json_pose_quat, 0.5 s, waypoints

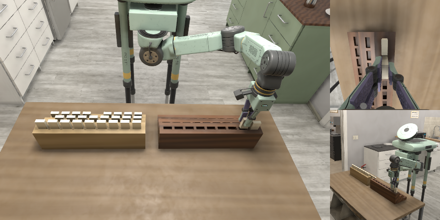R 643 334 149, 0 0 -100, 100 0 0, 11. Base. Camera 1135 -19 742, -67 8 -74, 4 100 7
{"arm": {"position": [0.643, 0.334, 0.149], "rotation": [0.001, -0.706, -0.708, 0.000], "gripper": 0.011}, "base": [0.000, 0.000, 0.000]}

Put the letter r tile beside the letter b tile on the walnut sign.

{"arm": {"position": [0.642, 0.335, 0.135], "rotation": [0.000, -0.706, -0.708, 0.001], "gripper": 0.000}}
